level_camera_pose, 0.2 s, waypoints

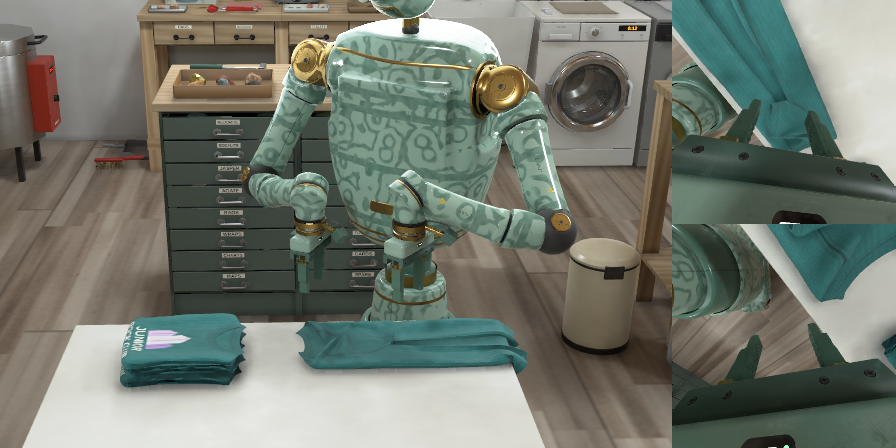R -49 940 1931, 2 100 1, -42 1 -91, 62. L 152 872 1752, 2 100 0, -63 1 -77, 60. Base. Camera 1803, 0 38 92, 100 -1 0
R488735733502600501458501409062 L538718688502600500437501423060 B500500500

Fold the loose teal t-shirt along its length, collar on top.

R487734729503600501440503420062 L529721686502600500431502428060
